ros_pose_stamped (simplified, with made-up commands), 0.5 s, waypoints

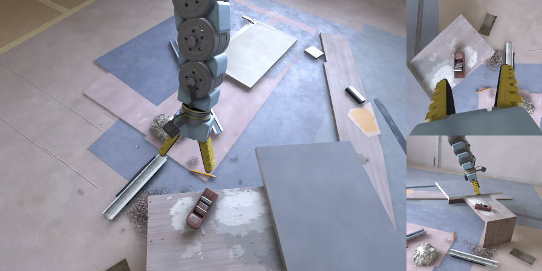R 416 -329 383, 34 -28 -90, -64 -77 0, 92. Base. Camera 654 -395 902, -48 22 -85, 34 94 5
pose: {position: {x: 0.4158, y: -0.3293, z: 0.3831}, orientation: {x: 0.916, y: -0.334, z: 0.211, w: 0.076}}
gripper: {position: 0.0919}
base: {forward: 0.0000, left: 0.0000, turn_left: 0.000}

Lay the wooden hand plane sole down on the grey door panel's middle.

pose: {position: {x: 0.4144, y: -0.3287, z: 0.3826}, orientation: {x: 0.916, y: -0.334, z: 0.211, w: 0.076}}
base: {forward: 0.0900, left: 0.0697, turn_left: -0.112}
